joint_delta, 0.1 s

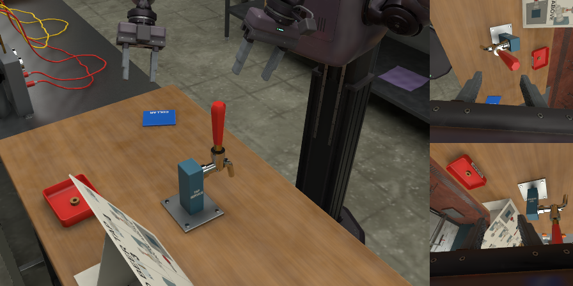R joints 124 67 -117 118 -50 6 83, 537 -190 267, 47 40 -78, -82 53 -22, 52. L joints 150 37 -119 122 -57 27 -117, 444 80 351, 31 -21 -93, 84 -40 37, 62. Torso joints 742. Base. Camera 1106 616 812, -57 -55 -61, -70 71 0

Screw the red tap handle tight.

R499499499499500500500500 L497644563624470409512500 B500500500
